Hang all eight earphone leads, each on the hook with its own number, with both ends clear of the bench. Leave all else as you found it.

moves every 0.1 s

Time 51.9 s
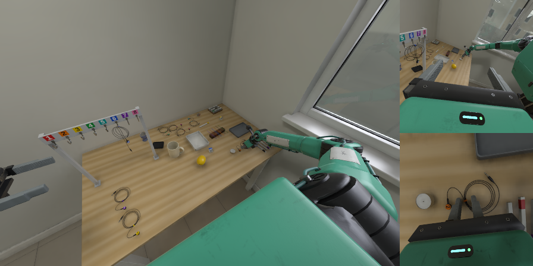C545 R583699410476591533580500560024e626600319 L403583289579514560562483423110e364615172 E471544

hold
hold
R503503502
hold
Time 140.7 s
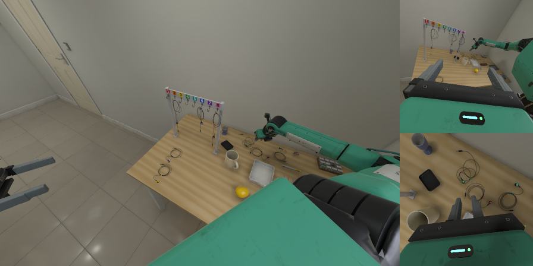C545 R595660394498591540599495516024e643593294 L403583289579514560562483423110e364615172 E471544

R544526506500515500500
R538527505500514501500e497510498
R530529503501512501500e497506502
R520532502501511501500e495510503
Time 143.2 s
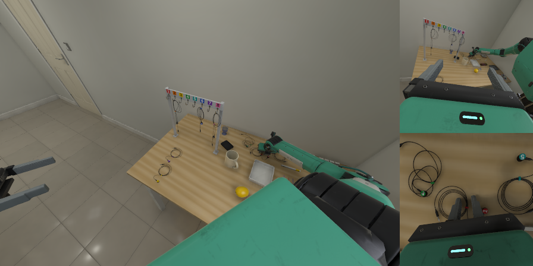C545 R615698398510591541597500477024e633614293 L403583289579514560562483423110e364615172 E471544

hold
hold
R500504499499500500476
R500503499
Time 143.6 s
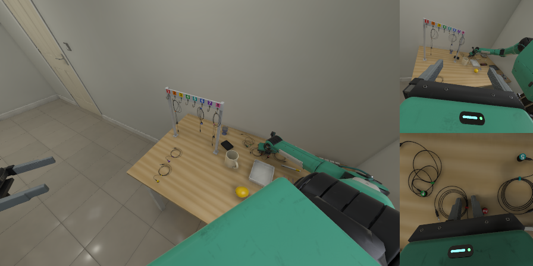C545 R615698398510591540597500477024e633614294 L403583289579514560562483423110e364615172 E471544

R500503499500500501500
hold
hold
hold
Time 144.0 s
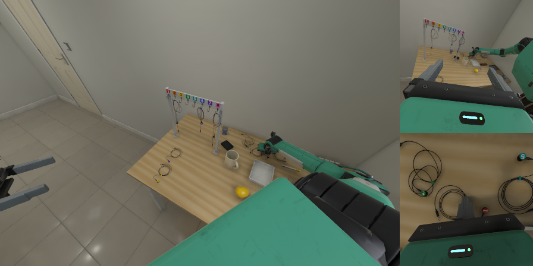C545 R615698398510591540597500477000e633614293 L403583289579514560562483423110e364615172 E471544

hold
hold
R501494499
R501486499
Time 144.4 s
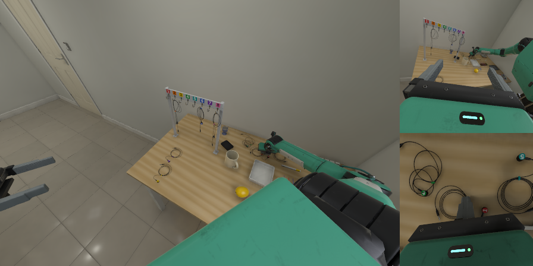C545 R615697397509591540597501477000e634614293 L403583289579514560562483423110e364615172 E471544

R501475500500501500500
R500465499499502499500
R500456500497503497500
R500452501495505495500
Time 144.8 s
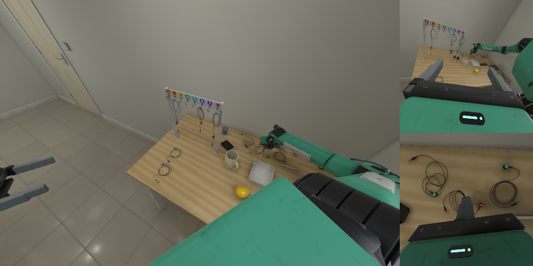C545 R615681398513592537596497474000e638605294 L403583289579514560562483423110e364615172 E471544

R499448503494508494500
R498447504493509493500
R494447503494508494500
R489448502495506496500
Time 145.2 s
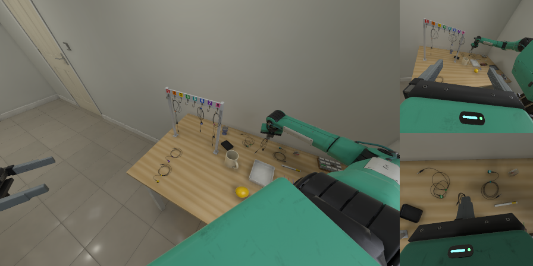C545 R612659399525593527592486463000e639594302 L403583289579514560562483423110e364615172 E471544

R482451501497504499500
R476454501499502501500
R469458500502500504500
R464460500504499507500
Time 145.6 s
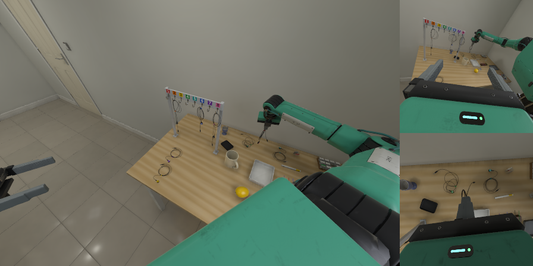C545 R600640400522594526592489462000e639587307 L403583289579514560562483423110e364615171 E471544

R459462499505497509500
R456465498505495509500
R454468495505494509500
R453471492505494509500
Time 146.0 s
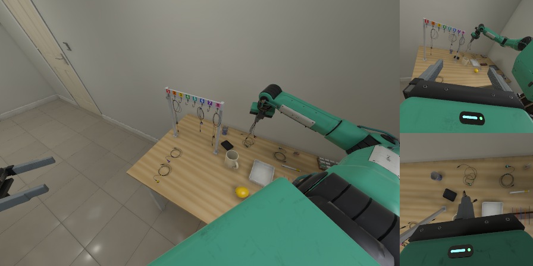C545 R581625399508594534595504468000e637586310 L403583289579514560562483423110e364615172 E471544

R454476488505492508500
R453480484504491507500e493509507
R452484479504490506500e492512507
R452487476504489505500
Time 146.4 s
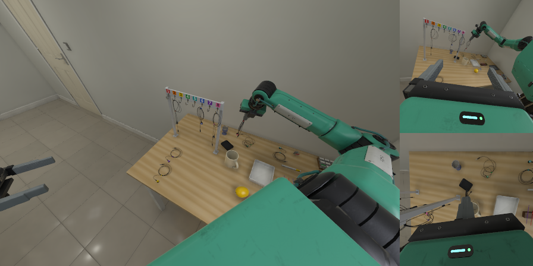C545 R563618393495592540597514480000e635589313 L403582289579514560562483423110e364615172 E471544

R452491473503488504500
R452493472503487503500
R452493475503487502500
R451493480503487501500
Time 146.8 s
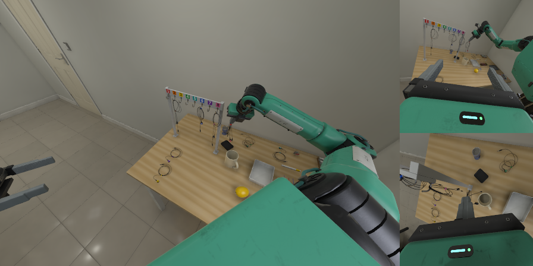C545 R542615382484589542598518499000e629595318 L403582289579514560562483423110e364614172 E471544

R452492488503488499500
R451492494503488498500
R451491502504488497500
R451490508504488495500
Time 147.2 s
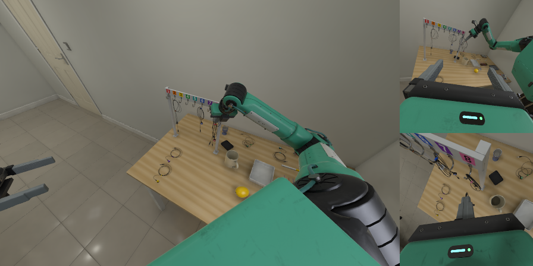C545 R521612379479588543597515517000e611604330 L403582289579514560562483423110e364614172 E471544

R451488513503487493500
R452488518503488492500e449493533
R452489520503488492500e453485530
R452488520503488492500e451484527
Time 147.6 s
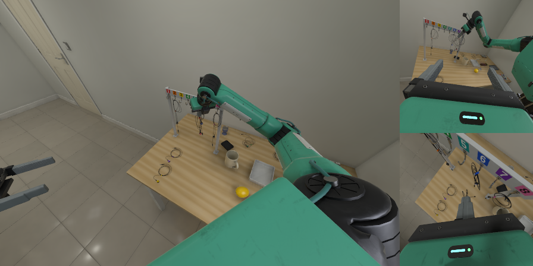C545 R497607387481589543592501538000e589603344 L403583289579514560562483423110e365615171 E471544

R452488520502488492500e450485523
R452489520502488492500e455476521
R452489521503488493500e456473518
R453488522503487493500
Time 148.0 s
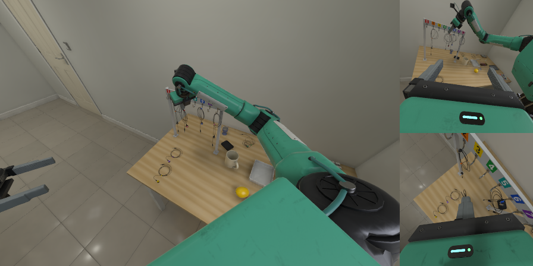C545 R475603396484589542583489554000e568593353 L403583289579514560562483423110e365615171 E471544

R454489521502487492500
R452489521502488492500
R452489521502488492500
R454489521502488493500
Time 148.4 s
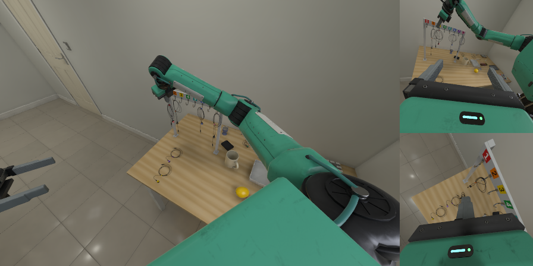C545 R456599404488590542571479567000e545583356 L404583289579514560562483423110e365615171 E471544

R460489522502489494500
R469491522502490494500
R482494523501491496500
R493496524501492497500
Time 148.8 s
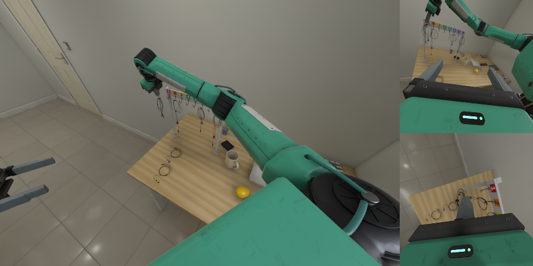C545 R441596415489590542556471578000e528573354 L404583289579514560562483423110e365615171 E471544

R504498523501495499500
R510500520501497500500
R510500515500498500500
R507500508
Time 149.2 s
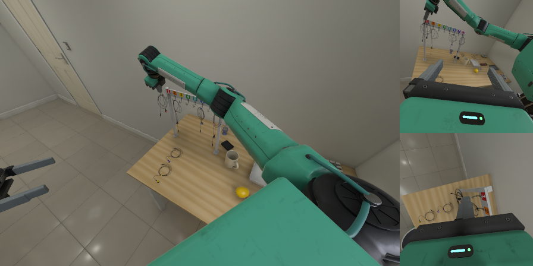C545 R443596422489590542552470580000e526570354 L404583289579514560562483423110e365614171 E471544

R504499503501499500500
hold
hold
R502500499
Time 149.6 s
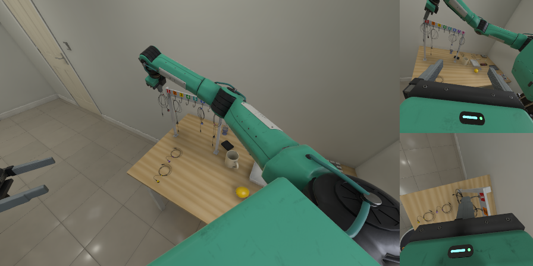C545 R443595423488590542551469580000e527570354 L404583289579514560562483423110e365615171 E471544

hold
hold
R502499500
R503499500
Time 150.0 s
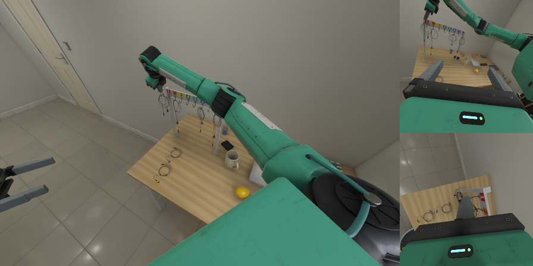C545 R443596423488590542551469580000e527570354 L404583289579514560562483423110e365615171 E471544

hold
hold
hold
hold
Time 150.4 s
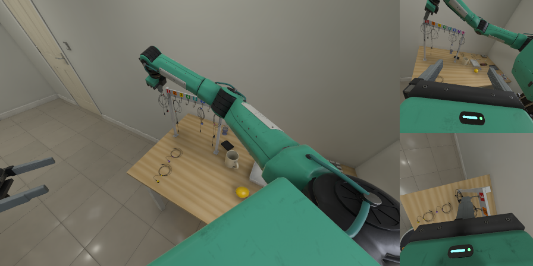C545 R444596423488590542551469580000e527570354 L404583289579514560562483423110e365615171 E471544

hold
hold
hold
hold
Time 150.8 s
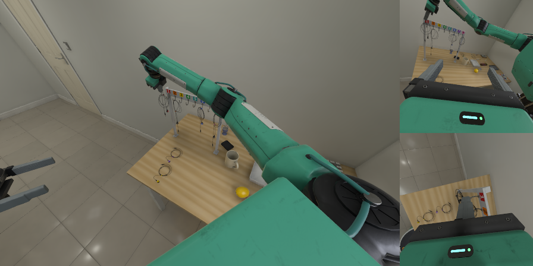C545 R444596423488590542551469580000e527570354 L404583289579514560562483423110e365615171 E471544

hold
hold
hold
hold
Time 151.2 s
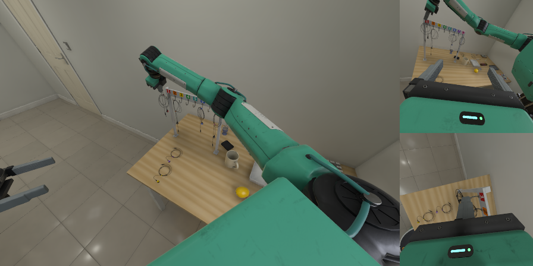C545 R444596423488590542551469580000e527570354 L404583289579514560562483423110e365615171 E471544

hold
hold
hold
hold
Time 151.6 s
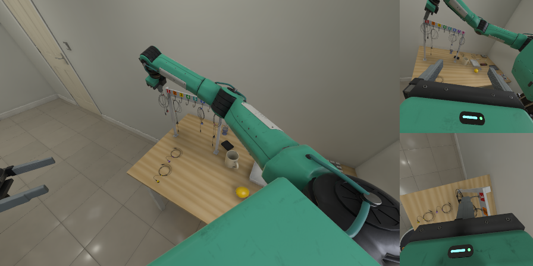C545 R443596423488590542551469580000e527570354 L404583289579514560562483423110e365615171 E471544

hold
hold
hold
hold
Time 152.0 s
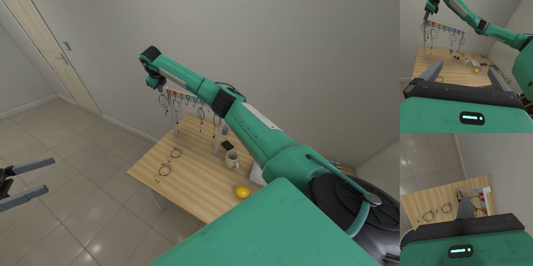C545 R443596423488590542551469580000e527570354 L404583289579514560562483423110e365615171 E471544

hold
hold
hold
hold
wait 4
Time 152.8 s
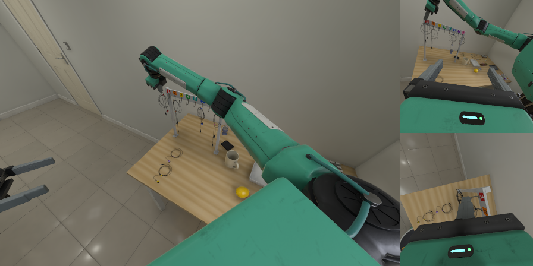C545 R444596423488590542551469580000e527570354 L404583289579514560562483423110e365615171 E471544

hold
hold
hold
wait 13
R506496502
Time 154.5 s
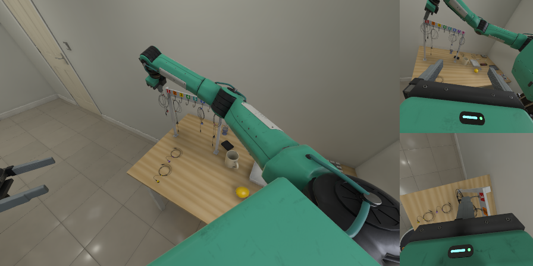C545 R443596423488590542551469580000e527570354 L404583289579514560562483423110e365615171 E471544

R509493506
R511494512499500501500
R510498515
R507503514500500500500
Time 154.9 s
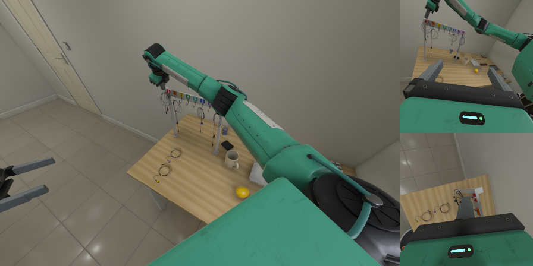C545 R446594427488590541552470580000e528568354 L404583289579514560562483423110e365615171 E471544

R504507511
R500512507
R498516504
R497519503
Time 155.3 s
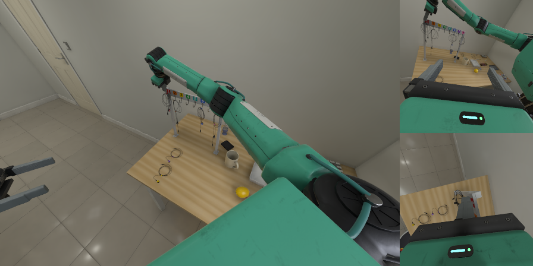C545 R447599432488590542551470580000e525569353 L404583289579514560562483423110e365615171 E471544

R496519502
R498516501
R500513499
R501509499
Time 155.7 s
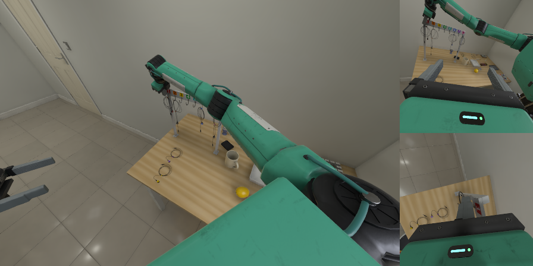C545 R445607433488590542551470580000e524572353 L404583289579514560562483423110e365614171 E471544

R502506499500500500510
R502503499500500500509
hold
hold
